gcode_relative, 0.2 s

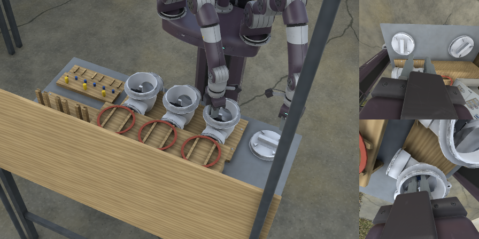R 362 141 158, -1 -1 -100, -70 -71 1, 11. L 408 434 282, 0 0 -100, 99 -17 0, 30. Base. Camera 1574 491 1559, -61 -25 -76, -41 91 3

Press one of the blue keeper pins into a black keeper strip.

T1 G91 G1 X0.9 Y-0.2 Z-0.4 A0.0 B0.0 C0.0 S25.9
